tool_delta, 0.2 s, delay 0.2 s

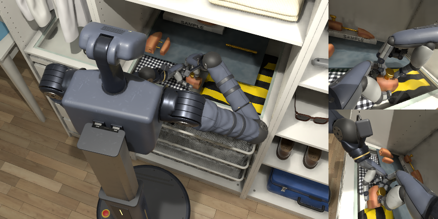R 69 1395 989, 0 100 0, -51 0 86, 18, tips 13 30 123, 25 63 125, 7 64 125, -10 40 60, -21 39 55. L 70 1446 989, 77 56 -30, -37 1 -93, 46, tips 16 -16 124, 25 -77 126, 7 -78 126, -10 -43 56, -22 -42 51. Base. Camera 2424, -3 86 50, 100 4 0

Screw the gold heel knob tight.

R500501501499501605486t505516495i498491497m499491497r500501497l500501497 L495500502500499499485t501462488i497520496m499520494r500501500l501500500 B500500500
